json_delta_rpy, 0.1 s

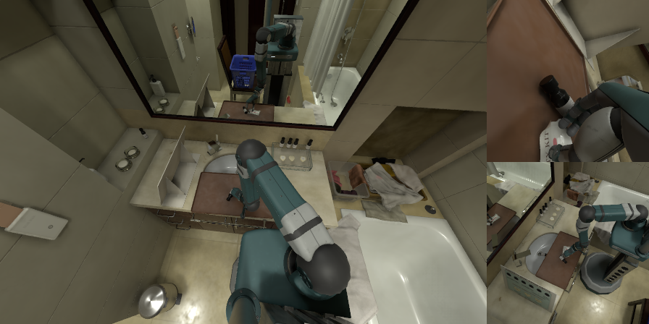R 420 264 801, 35 -11 -93, 50 86 9, 24, tips 15 27 125, 21 67 126, 4 67 126. Base. Head 8 55. Camera 10 182 1755, 57 8 -82, 14 -99 0

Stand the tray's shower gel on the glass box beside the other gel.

{"arm": {"position": {"x": -0.3, "y": -0.3, "z": -1.8}, "rotation": {"roll": 1.0, "pitch": -1.3, "yaw": 0.0}, "grip": 0.26}}
